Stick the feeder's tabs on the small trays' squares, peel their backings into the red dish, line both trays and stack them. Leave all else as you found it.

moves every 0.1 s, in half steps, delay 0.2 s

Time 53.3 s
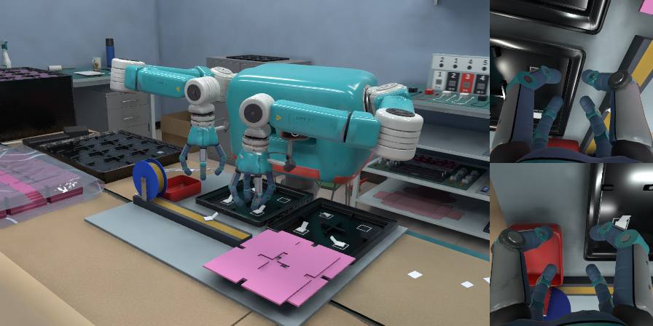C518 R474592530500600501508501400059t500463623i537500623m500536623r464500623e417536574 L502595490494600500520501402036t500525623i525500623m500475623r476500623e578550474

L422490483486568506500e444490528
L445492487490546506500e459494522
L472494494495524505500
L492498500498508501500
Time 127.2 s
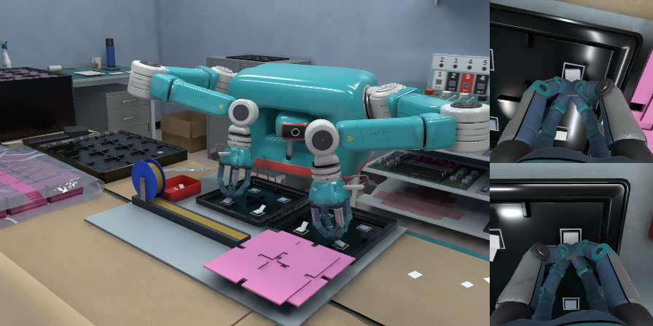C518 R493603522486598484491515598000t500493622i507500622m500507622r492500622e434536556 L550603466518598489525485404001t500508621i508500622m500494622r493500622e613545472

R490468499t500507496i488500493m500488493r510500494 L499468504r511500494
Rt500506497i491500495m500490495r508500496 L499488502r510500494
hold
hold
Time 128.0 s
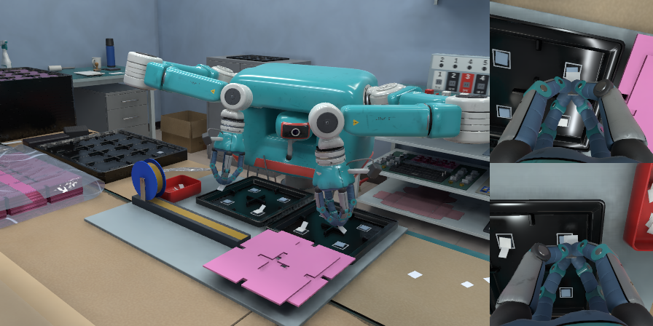C518 R487593521487598484491515598000t500493622i507500622m500507623r492500622e431531560 L551595466518598489525485404001t500508622i508500622m500493622r493500622e614541473

R410482541500498494500 L481494517503506503500
R407498543500500492500 L458494532505510505500e468496495
R415510539500500494500 L432496552508518508500
R433516531499500496500 L411494567512524510500
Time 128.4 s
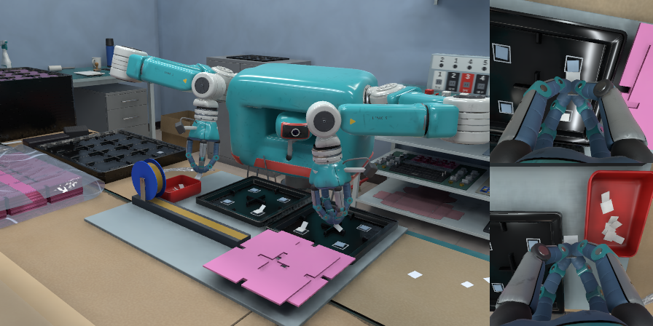C518 R470589529492598483491516598000t500493622i507500622m500507622r492500622e417528576 L548595468516598491523487403001t500508622i508500622m500493622r493500622e613541472

R464528517501500498500 L403492573513528512500
R490540506 L398492576513528514500
R502540501 L400494576513528514500
R501532502t500505498i493500496m500492496r506500497 L400494576511528513500
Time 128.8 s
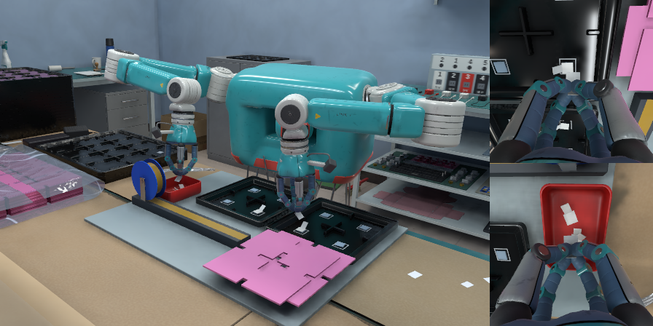C518 R458595534495598483492516598000t500493622i507500622m500507622r492500622e408532591 L528594482507600497505497400001t500508622i508500622m500493622r493500622e598543471

Rt500502499i497500499m500497499r502500499 L400492576508528515500e409506521
R502498501t500499500i501500500m500501500r499500500 L398492576510528515500e412504525
R502490501t500498500i502500500m500502500r498500500 L401494574510526515500
R502488501t500497500i503500500m500503500r497500500 L401494574508526517500
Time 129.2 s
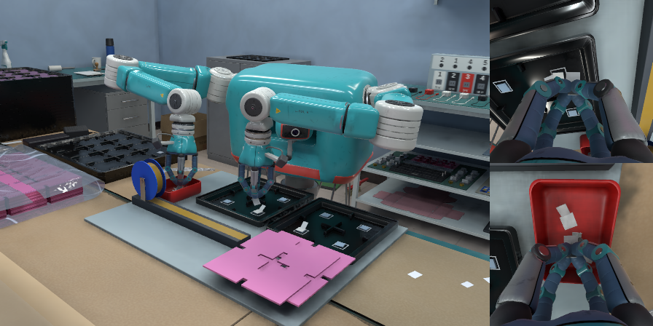C518 R458601534495599483492516598001t500492623i508500623m500507623r492500622e408536590 L505593499497600505483504402001t500508622i508500622m500493622r493500622e578545474

R499478502t500496500i504500500m500504500r496500500 L400492576507528519500
R495470505t500492500i508500500m500509500r492500501 L400492576505528518500i489499493m500510494r511500493
R470472519505500497500r494500501 L401492574505526518500i487499492m500512493r513500492
R440480537511500497500m500506500 L403494575505526518500t500493496i486499491m500513492r514500491
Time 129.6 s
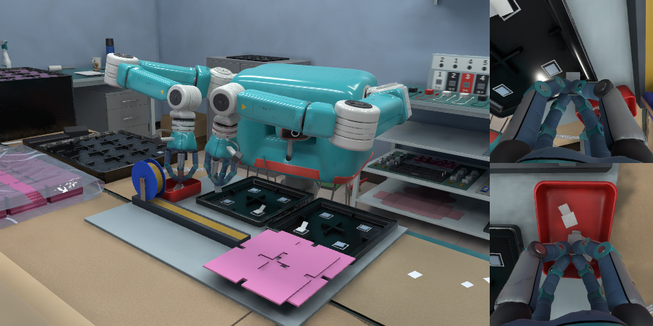C518 R458597534495598483492516598009t500489623i511500623m500511623r488500622e408535591 L482592515487598513462507408001t500508622i508500622m500493622r493500622e559547482

R414480555516500496500e482482586 L412494569503524518500t500492496i485499491m500514492r515500491e438500558
R404478563518500495500r499500500e486480594 L429498555502518515500i485499491e451496551
R417480552516500494500 L460516531502510509500i485499491e473510530
R442488538513500497500 L489536511t500495497i488499493m500512493r513500493
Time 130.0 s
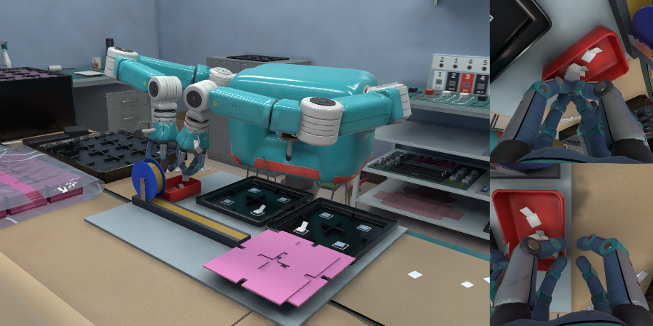C518 R444593543498600492492507599021t500483623i517500623m500517623r483500623e405531604 L462591531478596519445504417000t500507622i507500622m500494622r493500622e542549495

R470492519 L500540500t500496498i490499495m500509495r510500495
R492494506502502501500 L502530501499500502500t500497499i493499496m500507496r508500496
Lt500499499i497500498m500503498r503500498
R502498501500500500500 Lt500500499i500500499m500499500r500500499
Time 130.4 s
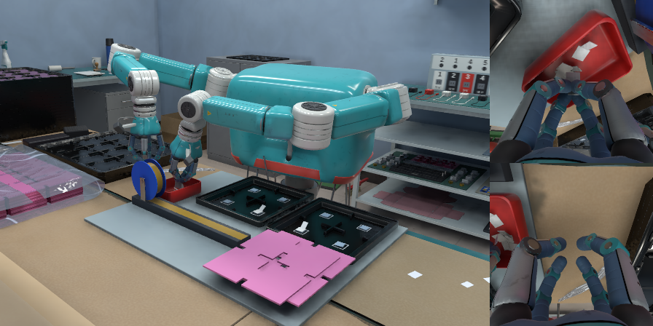C518 R433591550500600500492500600022t500483623i518500623m500518623r483500623e404530616 L458598533477595520443503418001t500508622i508500623m500494622r493500622e539552499

L502492499t500502500i502500500m500498500r498500500
L502486501t500503500i503500500m500497500r497500500
L502478501t500504500i504500500m500496500r496500500
R504498499 L505470497t500507500i507500500m500493500r492500500
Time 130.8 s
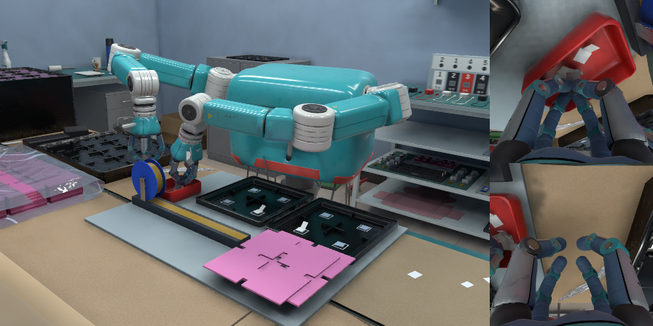C518 R433591550500600500492500600022t500483623i518500623m500518623r483500623e404530616 L458599533476595520442503418005t500510622i509500622m500491622r491500623e539553499

R528500487498500501500 L527474485494508500500i507500501m500493501
R559502473497500503500 L556484470489516501500m500494501
R585502461495500505500 L581488454485524502500t500502501
R600504453495500505500e519500401 L596488446481528501500
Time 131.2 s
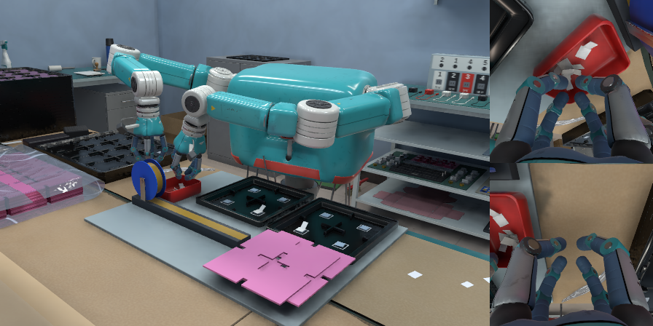C518 R437591548499600499493501600022t500483623i518500623m500518623r483500623e404530613 L462594531477596518439500421017t500516622i515500623m500485622r485500622e541551496

R607504451495500505500 L605488444480530499500i501500500
R609506449495500505500 L607492443480530499500e588482445
R609508451493500504500 L605494442480532499500
R607506451493500504500 L605496444480532497500
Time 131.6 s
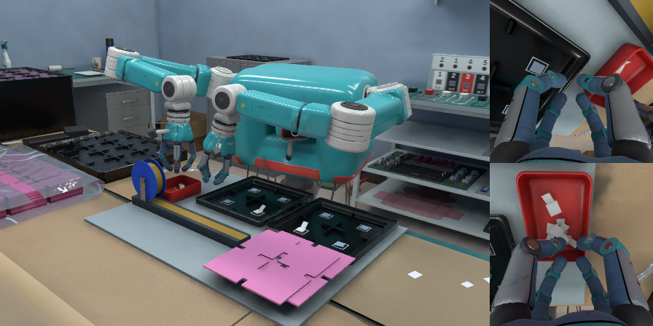C518 R459593537496600495492504600022t500483623i518500623m500518623r483500623e408530593 L484592518479597509424489436021t500518623i517500623m500483623r483500623e557549483

R607506451495500505500 L603498443481530495500
R607504451493498504500e584498405 L603500441481530495500
R609506451493498504500 L603504441481530495500
R609506451493500504500 L603506443481532495500
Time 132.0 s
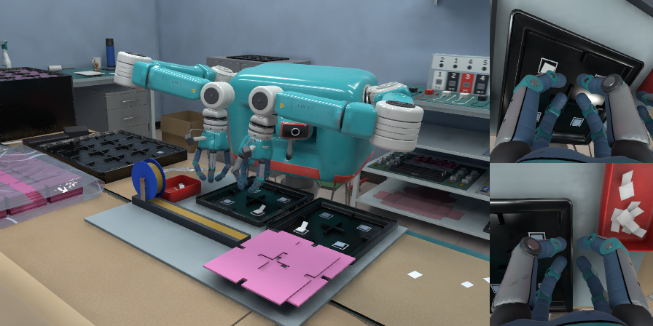C518 R482595526492599491492508599022t500483623i518500623m500518623r483500623e422532569 L507592505482598499411483458021t500518623i518500623m500483623r483500623e578546474

R605506450493500504500 L602512445483532493500
R600504453495500505500 L595514448484528491500
R580504464495500505500 L576512459486522492500
R554502478 L553510473491516495500
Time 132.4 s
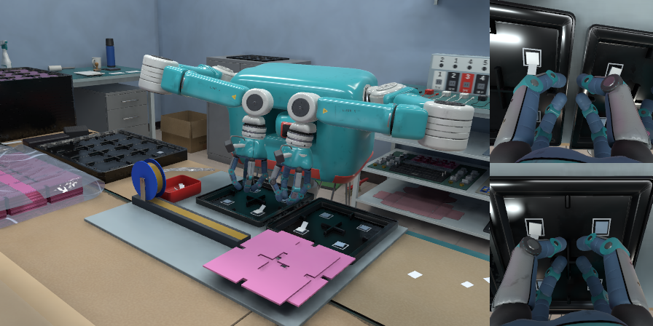C518 R506597515488598486491513599022t500483623i518500623m500518623r483500623e443532551 L529595492485598489403483482021t500518623i518500623m500483623r483500623e602544471

R526500489 L527504487
L507498496498502499500
hold
hold
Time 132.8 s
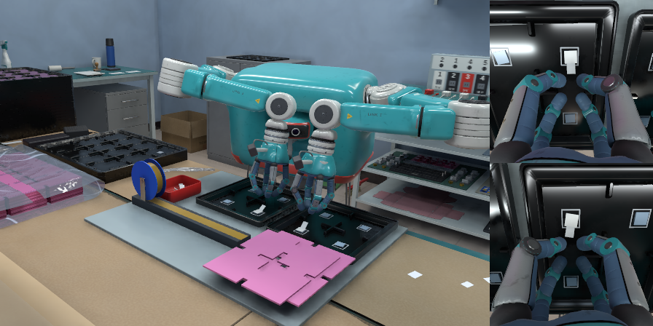C518 R516598510487598485491514599022t500483623i518500623m500518623r483500623e457533545 L539597487486598485401485492021t500518623i518500623m500483623r483500623e615543473

R501498502 L497510495500498500500
L491524489500496500500
L489534489500496500500
L492536492498496499500t500495500i496500500m500504500r503500501
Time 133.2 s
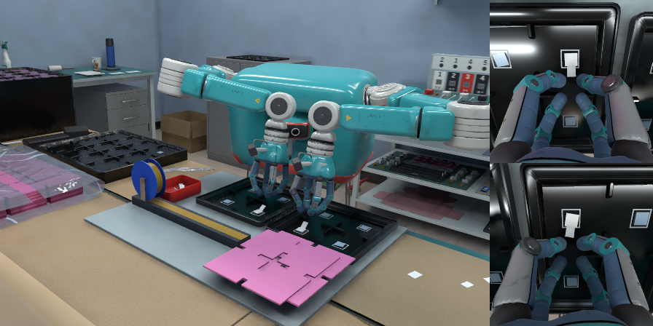C518 R516598510487598484491515599022t500483623i518500623m500518623r483500623e457533545 L538599486486598484401485492021t500518623i518500623m500483623r483500623e615544473

L497526497498496499500t500494500i495500500m500505500r504500501
L498510499500498500500t500494500i495500500r504500500
L500502500t500494500i494500500m500505500r506500500
Lt500494500i494500500m500505500r506500500
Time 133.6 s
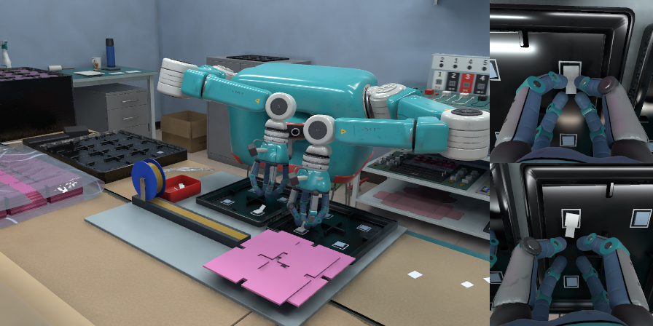C518 R516598510487598484491514599022t500483623i518500623m500518623r483500623e457534545 L537606484487598483402485489014t500513624i515500623m500486623r485500623e613549472

Lt500499500i494500500m500505500
Li500500499m500506500r506500500
Lt500495497i495500497m500505497r505500497
L502500501t500490495i489500494m500509494r510500494
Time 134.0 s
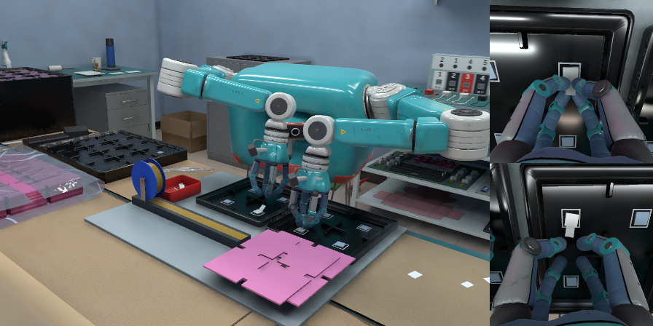C518 R516598510487598484491515599022t500483623i518500623m500518623r483500623e457533545 L536605484487598483402485489007t500510624i511500624m500489624r490500624e613549472

L501494498t500486492i482500490m500514490r514500490
L499486498t500486492i481500489m500515490r515500490
L494474492t500488494m500514492
L489464489i484500490
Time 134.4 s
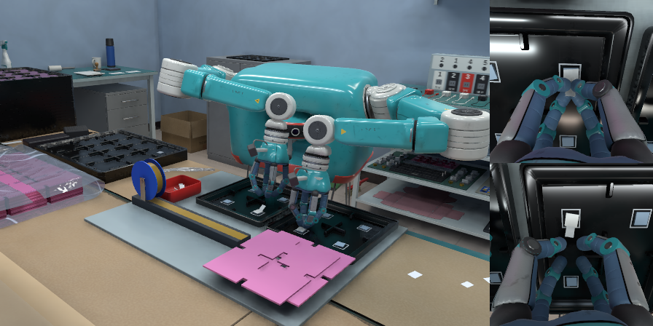C518 R516598510487598484491514599022t500483623i518500623m500518623r483500623e457534545 L536605484487598484402485489002t500508623i509500623m500492622r493500622e613549472

L486456492t500492495i488501493m500510494r511501493e488474499
L484454498t500491495e484468500
L491468502i488501493m500511494r512501493e492480500
Li488501493r512501493e498498499
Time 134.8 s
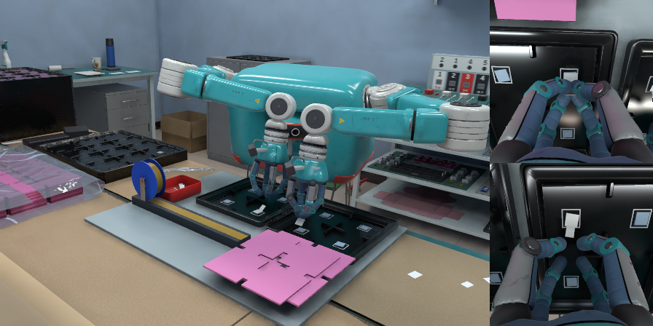C518 R516598510487598484491514599022t500483623i518500623m500518623r483500623e457534545 L534597482487598484402485489000t500507623i507500622m500493622r493500622e611545472

Re502492501
Lt500490494i487501492m500512493r513501492
L499496502i487501492r513501492
R500500500 Lt500489494i486501492r514501492
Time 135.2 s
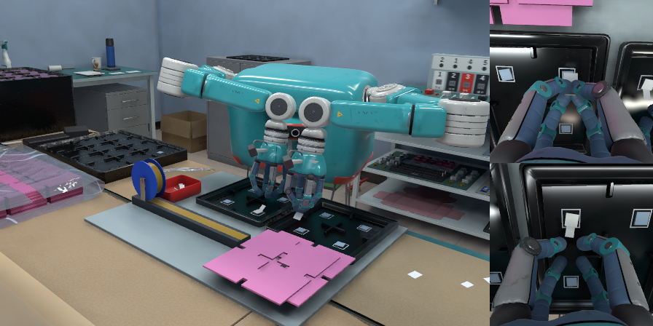C518 R516598510487598484491514599022t500483623i518500623m500518623r483500623e457533545 L533595482487598484402485489000t500507623i507500622m500493622r493500622e610542472

R498508493500506500500 Li486501492r514501492
R495520488499514502500
R494530486498520501500
R492534490498522499500t500504500i496500500m500497500r503500500
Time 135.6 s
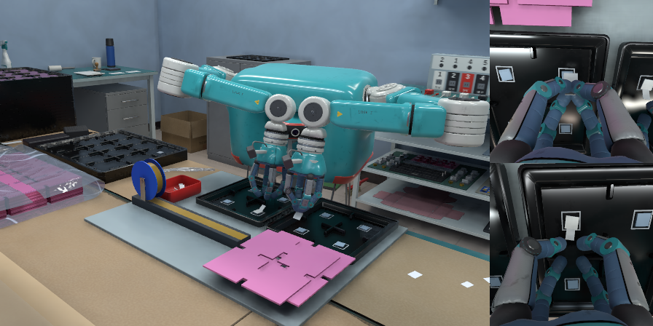C518 R515599509486598485494514599022t500483623i518500623m500518623r483500623e457533545 L533595482487598484402485489000t500506623i507500622m500493622r493500622e610542472

R495524495t500505500i495500500m500496500r504500500
R498512499500504500500m500496500r504500500
Rt500505500i495500500m500496500r505500500 Li486501491r513501492
R500500500t500505500i495500500m500496500r504500500
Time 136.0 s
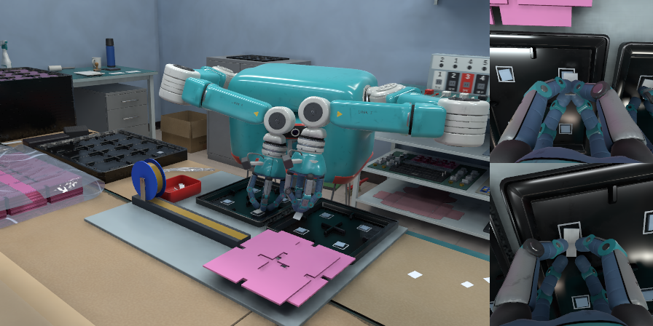C518 R514606507484598486506515599016t500486623i515500623m500515623r485500623e458537544 L533595482487598484402485489000t500506623i507500622m500493622r493500622e610542472

Rt500499500i495500500m500496500r504500500
Rt500498500i500500499m500496500r505500500 Li486501491r514501492
Rm500495500r505500500 Li486501491r514501492
R501498502i501500500m500495500r501500500 Li486501491r513501492
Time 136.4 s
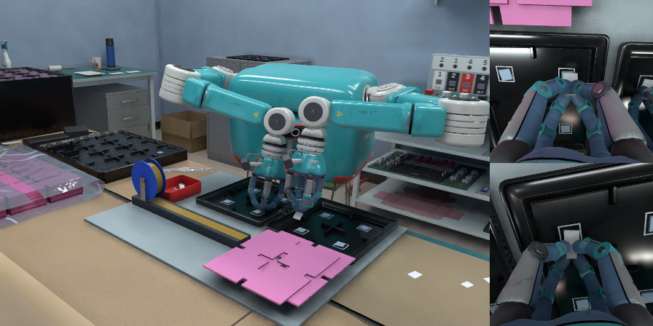C518 R514606507484598486506515599009t500488623i511500624m500511623r489500623e458538544 L533595482487598484402485489000t500506623i507500622m500493622r493500622e610542472

R498494501m500495500r499500500 Li486501491r513501492
R495486496t500504499i496500499m500496498r504500498 Li486501491r513501492
R491474493t500508496i490500495m500491494r511500494 Li486501491r513501492
R488464490t500512494i484500491m500486490r517500490 Lt500489493i486501491r513501492
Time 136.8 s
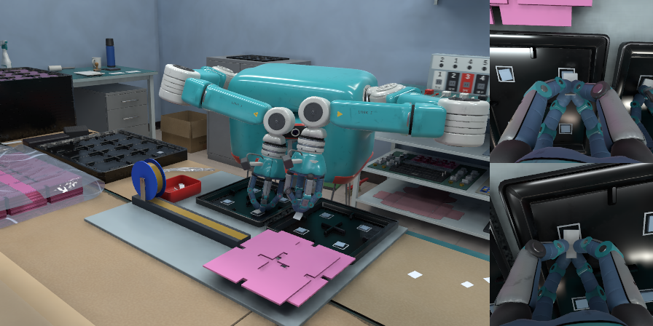C518 R513605507484598486506515599007t500487623i512500623m500508624r491500623e458538544 L533595482487598484402485489000t500506623i507500622m500493622r493500622e610542472

R483454493i486500491m500486490r516500490 Li486501491r513501492
R484452500i489500493r516500490 Li486502491r513502492
R489470501 Li486502491r513502492
R498488501 Li486502491r513502492
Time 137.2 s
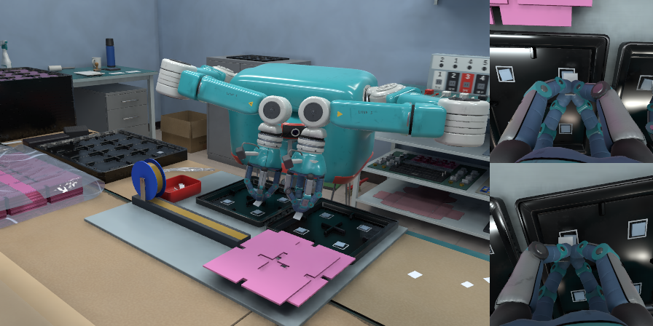C518 R510597505484598486506515599000t500492621i505500620m500505621r493500622e456534545 L533595482487598484402485489000t500506623i507500622m500493622r493500622e610542472

Rt500499500i501500501m500499500r504500498 Li486502491r513502492
Rt500504498i496500498m500493496r510500495 Li486502491r513502492
R497496503t500508495i490500494m500488492r516500490 Li486502491r514502492
R479496515502500499500 Li486502491r514502492
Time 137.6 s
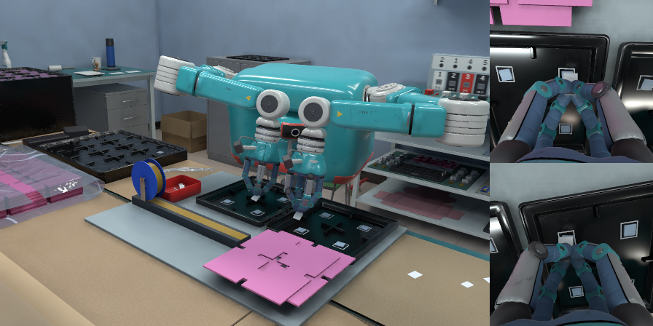C518 R509595505484598486506515599001t500491622i506500620m500505622r493500623e454532546 L533595482487598484402485489000t500506623i507500622m500493622r493500622e610542472

R457494529503500497500m500487492 Li486502491r513502492
R428492544506500493500t500508496 Li486502491r514502491
R405490559508500492500e399496559 Li486502491r514502491
R394490566509500490500e394492576 Li486502491r513502492
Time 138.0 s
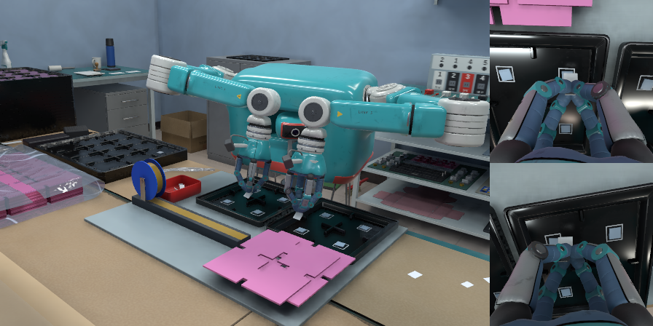C518 R503594509486598488506513599000t500492621i505500620m500505621r493500622e449532549 L533595482487598484402485489000t500506623i507500622m500493622r493500622e610542472

R394490568509500490500 Li486502491r513502492
R394492568509500490500i490500494 Li486502491r513502492
R395488564509500490500 Li486502491r513502492
R407490559508500492500 Li486502491r513502492
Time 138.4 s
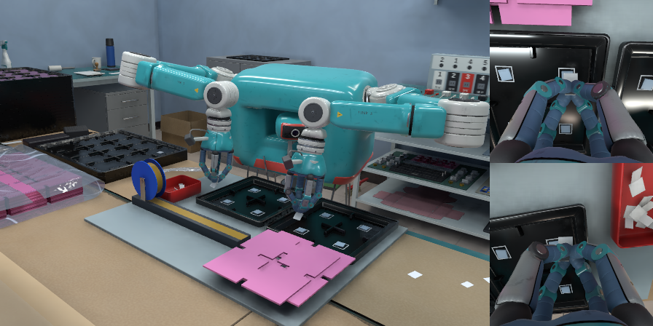C518 R479593523494600494507506600000t500492621i505500620m500504621r493500622e426531564 L533595482487598484402485489000t500506623i507500622m500493622r493500622e610543472

R425494548508500494500 Li486502491r513502492
R457516528t500501500i501500501m500499500r504500498e478504542 Li486502491r513502492
R487536511t500504498i495500498m500493496r510500495 L497498503i486502491r513502492
R499538502t500509495i489500494m500487492r516500490 L481498516501500502500i486502491r513502492
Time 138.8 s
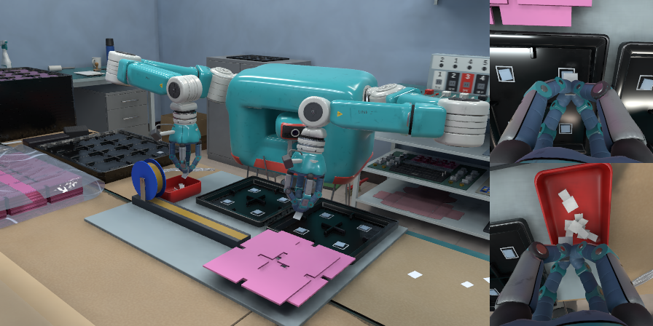C518 R461592535500600500507501600000t500492621i505500620m500504621r493500623e411533585 L533595482487598484402485489000t500506623i507500622m500493622r493500622e610542472

R502532501t500506497i492500496m500492495r511500493 L457496534501500504500i486502491r513502492
Rt500501500i501500500m500500499r502500498 L427492553502500509500i486502491r513502492
R502498501t500494501i508500502m500508501r493500500 L406492569503502513500i486502491r513502492
R500490500t500491501i511500502m500512501r490500500 L396492577504502516500i486502491r513502492
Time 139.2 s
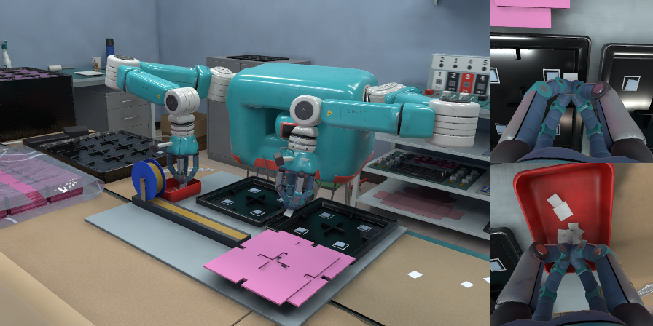C518 R460600535500600500507500600000t500492622i505500621m500505622r493500623e410536586 L526595487485598484402483489000t500506623i507500622m500493622r493500622e605543471

R500488500i510500501 L393494578505502514500i486502491r513502492
R502478501i507500501r494500501 L394494576505502514500i486502491r513502492
R497470503t500498500 L396494577504500516500i486502491r513502491
R473472515 L396492577502500515500i486502491r513502492
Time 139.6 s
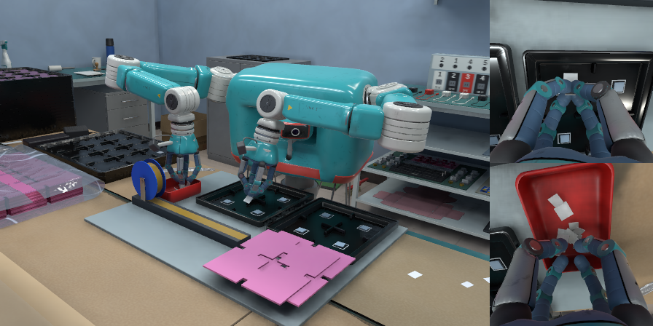C518 R460599535500600500507500600018t500484623i515500623m500516623r484500623e410535586 L503594503475596488404474490000t500506623i507500622m500493622r493500622e582546473

R444480530 L395492579503502513500i486502491r513502492
R420482542 L395492579505502514500i486502491r513502492
R411478546 L398494576504502516500i486502491r513502492
R425482539 L409494568503502513500i486502491m499511494r513502492
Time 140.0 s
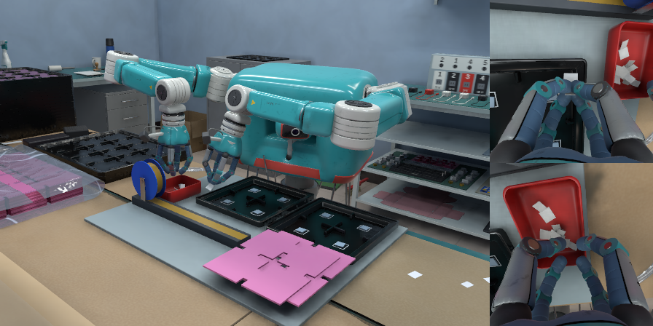C518 R452594539500600500507500600022t500483623i517500623m500518623r483500623e407533593 L479593520465593491407464490000t500506623i507500622m500493622r493500622e559547482

R447486527 L426498556503500511500i486502491m499511494r513502492
R473492513 L458516532i486502491m499511494r513502492
L487534509i486502491m499511493r513502492
L502538501i486502491m499511493r513502492
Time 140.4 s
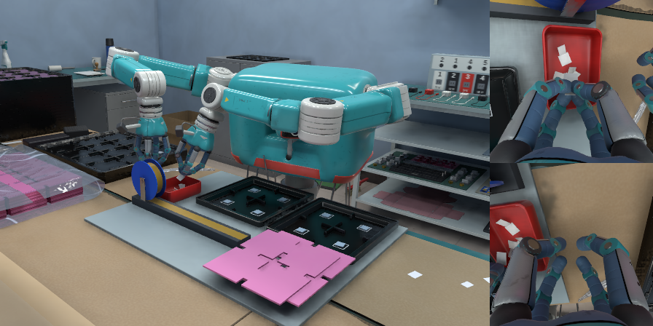C518 R437591546500600499507501600022t500483623i517500623m500518623r483500623e404531610 L460593533458590493410457489000t500506623i507500622m500493622r493500622e543548494

L502532501t500492495i489502493m499509495r510502494
Lt500497498i496501498m500503499r504501498
L502500501t500501500i501500500m500499500r499500500
L502492501t500502500i502500500m500498500r498500500
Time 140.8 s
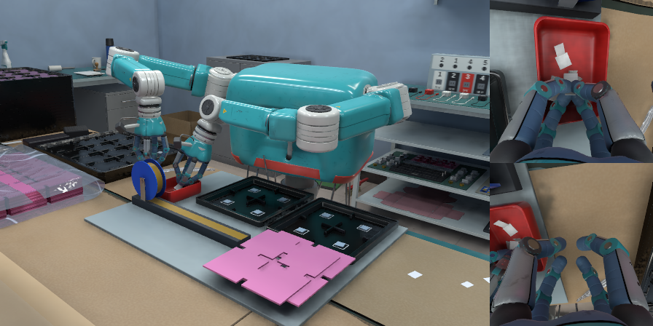C518 R437591546500600500507500600022t500483623i517500623m500518623r483500623e404531611 L460601533457590493411457489000t500507623i507500622m500493622r493500622e542553496

L502486501t500503500i503500500m500497500r497500500
L502478501t500504500i504500500m500496500r496500500
L502472501t500508500i508500500m500491500r493500500
L499478502t500507500m500493501r493500501
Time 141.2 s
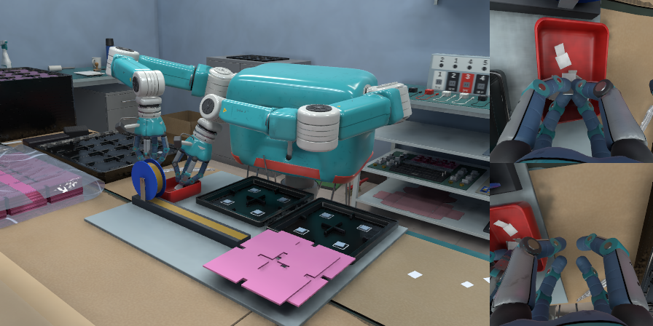C518 R437591546500600500507500600022t500483623i517500623m500518623r483500623e404531611 L460599533457590493411456489006t500509623i510500623m500490622r491500622e542553496

L499490502
hold
Lt500501500
L502494499502498501500t500504500i504500500m500495500r495500500
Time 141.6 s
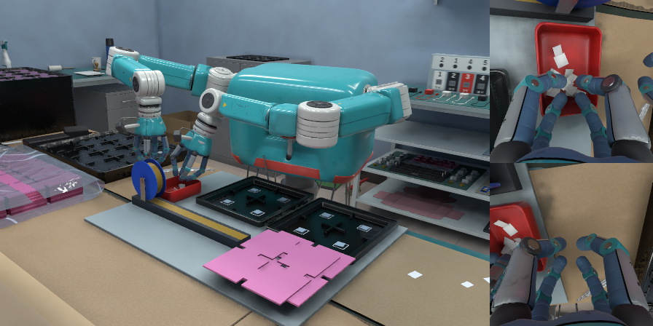C518 R437591546500600500507500600022t500483623i517500623m500518623r483500623e404531611 L460596533457590493411457489020t500517623i517500623m500483623r484500623e542551496

L503470488514484502500t500506500i505500500m500494500r494500500
R499492498t500496500i504500500m500504500r495500500 L506446479529466502500t500505500
R493474473492504506500t500495500i505500500m500505500e506484487 L509438467540450499500
R484454444482508512500r495500500 L511440460546440498500
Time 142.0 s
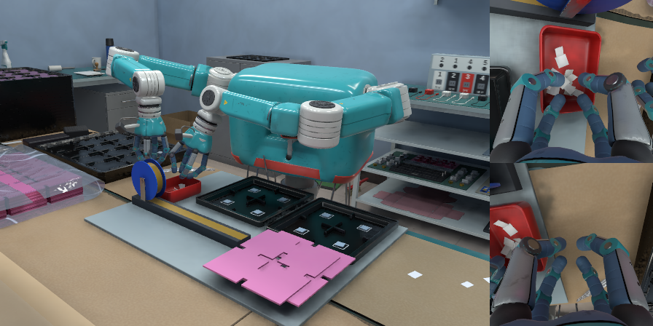C518 R437591546500600500507500600022t500483623i518500623m500518623r483500623e404531611 L460592532457590496412457478028t500521623i520500623m500479623r480500623e543550495

R478442413472512517500 L515446454551436497500
R476442394466512520500 L515452452551436495500
R479444382461508520500 L518458451550436493500e534504474
R481448381459506522500 L520460450550436493500
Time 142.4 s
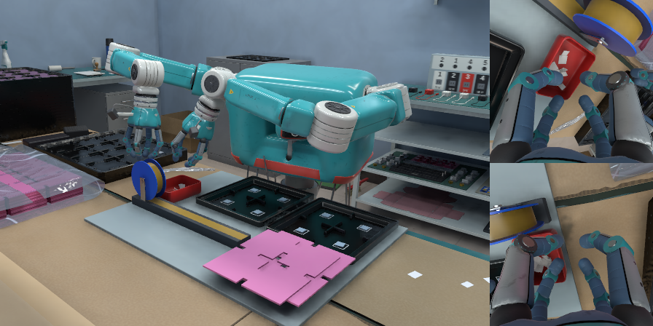C518 R433581531490598485513516598031t500478623i522500623m500522623r478500623e405528605 L463580523457590509433475430032t500523623i522500623m500477623r478500623e549550489

R489448381457502521500 L521464448550436493500
R496450379457496519500 L523470446550436491500
R507450377455490519500e524498444 L526474445551438489500
R521452379455486519500 L528476443549438489500
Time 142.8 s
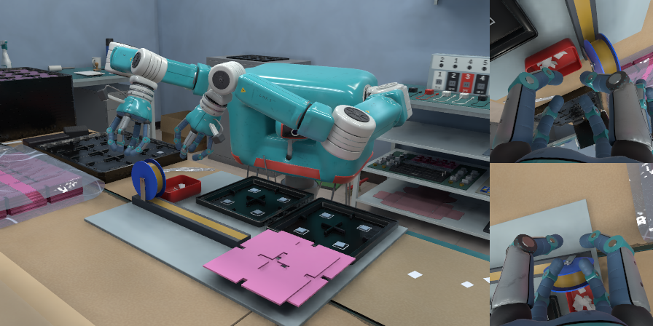C518 R429570504475587457511547588032t500478623i522500623m500523623r477500623e409527593 L467572511454586522475511404032t500523623i522500623m500477623r478500623e556552484

R537458382455480519500 L532480443549438489500
R550464385457472519500 L535484441551438487500
R567476394462464518500 L537488440552438485500
R583490403464458519500 L540492438552440485500e553516481
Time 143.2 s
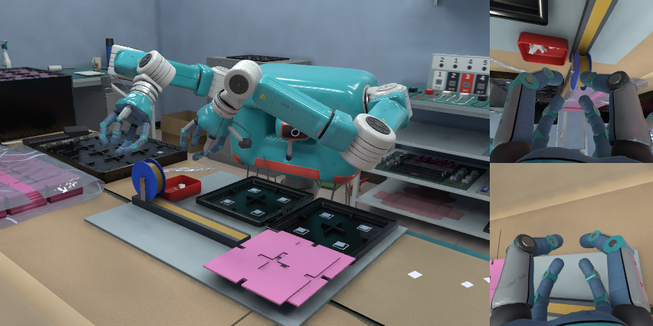C518 R435560477472564429493573568032t500478623i522500623m500523623r477500623e415528580 L473568499448580531522547415032t500523623i522500623m500477623r478500623e565556479

R598510415470452519500 L544496438552440485500e561516482
R607526428478450521500 L548500439552440485500
R609546445485450523500 L552504440554440484500
R608562461492450523500 L554506438554442484500
